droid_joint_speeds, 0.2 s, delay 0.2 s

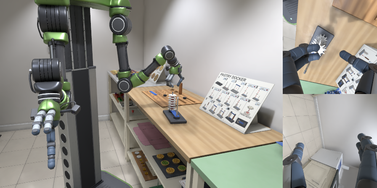R joints 35 9 121 0 -106 -1, 533 -537 227, 74 -50 -45, 37 -25 89, 126, tips 0 -75 146, 12 74 147, -12 74 147. L joints 25 -2 136 -28 -103 -148, 377 413 182, 1 0 -100, 33 94 0, 43, tips 0 30 130, 12 -29 131, -12 -30 131. Torso joints 676. Base. Camera 976 -742 482, -58 77 -26, 80 61 1

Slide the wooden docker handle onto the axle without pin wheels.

[0.00, 0.00, 0.00, 0.00, 0.00, 0.00, 0.00, 0.000, 0.000, 0.000, 0.000, 0.000, 0.000, 0.000, 0.000, 0.000, 0.65, 0.17, -0.28, 0.24, 0.24, -0.20, 0.66, 0.000, 0.000, 0.000, 0.000, 0.000, 0.000, 0.000, 0.000, 0.000, 0.000, 0.000, 0.000, 0.00]
